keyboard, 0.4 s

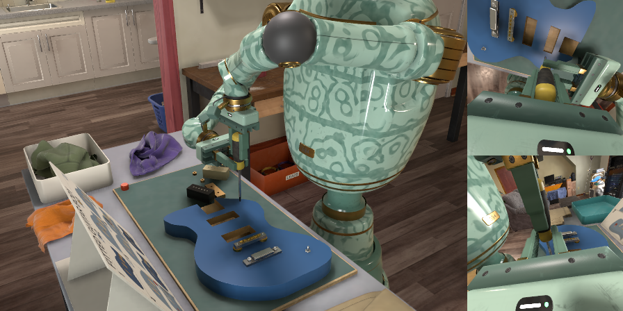R -5 528 1021, 58 7 -81, -81 0 -58, 25. L -3 494 1019, 0 100 0, -58 0 82, 28. Base. Camera 733, -1 44 90, 100 3 0

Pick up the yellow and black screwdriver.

R> a1 r1 z19 L> r1 x10
